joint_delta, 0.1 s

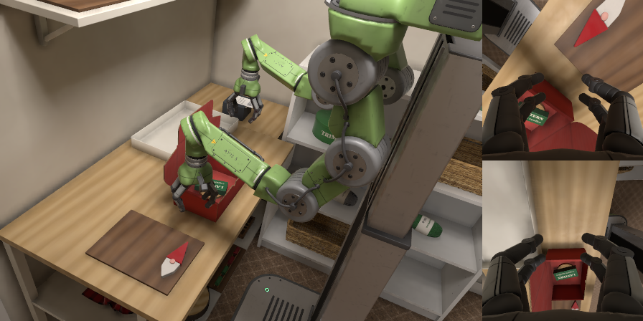R joints 15 -35 84 54 134 129 -60, 427 -292 202, 0 0 -100, -100 2 0, 59, tips 18 -38 147, 18 38 146, -18 38 146, -18 -38 146. L joints -10 -24 39 89 48 -130 -80, 391 140 122, 0 -1 -100, 74 68 -1, 58, tips 18 37 146, 18 -37 146, -18 -36 146, -18 37 146. Torso joints 807. Base. Camera 43 831 854, 25 -77 -59, -91 -39 13

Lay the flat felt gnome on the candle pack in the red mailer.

R500500500500500500500501t500500500i500500500m500500500r500500500 L587499457536487510247501t500500500i500499500m500500500r500500500 B500500500
